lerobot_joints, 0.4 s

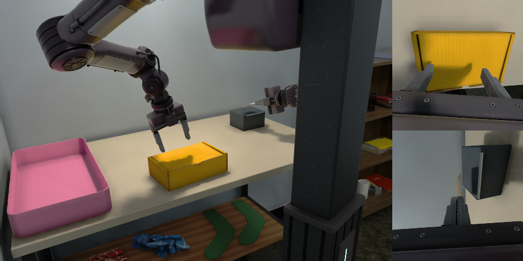R joints 21 70 -102 83 66 -19 -7, 426 -486 145, 94 -17 -29, -28 4 -96, 0. L joints 56 30 -89 94 -63 -21 -49, 386 23 125, -3 -24 -97, -24 -94 24, 85. Torso joints 932. Base. Camera -373 616 500, 70 -63 -33, -68 -73 -5
{"right_j1.pos": 21.2, "right_j2.pos": 70.5, "right_j3.pos": -101.8, "right_j4.pos": 83.3, "right_j5.pos": 66.1, "right_j6.pos": -18.9, "right_j7.pos": -7.5, "right_grip.pos": 0, "left_j1.pos": 55.9, "left_j2.pos": 29.6, "left_j3.pos": -88.6, "left_j4.pos": 94.4, "left_j5.pos": -63.1, "left_j6.pos": -21.5, "left_j7.pos": -49.3, "left_grip.pos": 78, "t1.pos": 931.9, "forward.pos": 0.0, "left.pos": 0.0, "turn_left.pos": 0.0}

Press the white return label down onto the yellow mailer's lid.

{"right_j1.pos": 23.4, "right_j2.pos": 75.5, "right_j3.pos": -103.3, "right_j4.pos": 95.1, "right_j5.pos": 60.9, "right_j6.pos": -7.0, "right_j7.pos": -18.0, "right_grip.pos": 4, "left_j1.pos": 56.3, "left_j2.pos": 29.0, "left_j3.pos": -89.0, "left_j4.pos": 95.4, "left_j5.pos": -67.5, "left_j6.pos": -24.3, "left_j7.pos": -42.4, "left_grip.pos": 72, "t1.pos": 931.9, "forward.pos": 0.1, "left.pos": 0.0, "turn_left.pos": 0.0}
